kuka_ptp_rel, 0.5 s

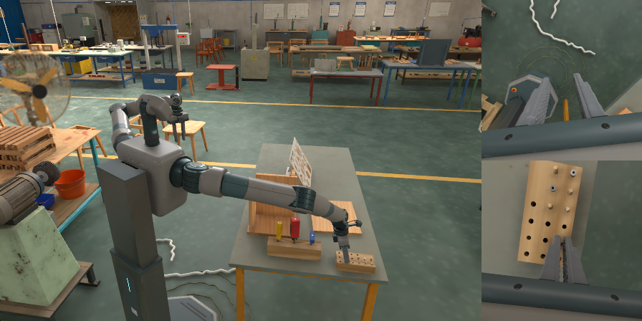R joints 80 66 -121 64 -92 44 -114, 565 -739 63, 13 -23 -97, -87 -50 0, 6. L joints 107 64 -96 104 -80 97 115, 557 418 417, 0 0 -100, 96 -26 0, 42. Torso joints 813. Base. Camera -733 -1131 1220, 70 57 -44, 63 -78 -1

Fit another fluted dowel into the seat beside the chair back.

R: PTP_REL {A1 6.11, A2 3.60, A3 0.75, A4 5.28, A5 -3.02, A6 5.99, A7 0.93}
R: GRIP(0.0)
L: PTP_REL {A1 0.02, A2 0.06, A3 0.01, A4 0.07, A5 0.00, A6 0.00, A7 0.02}
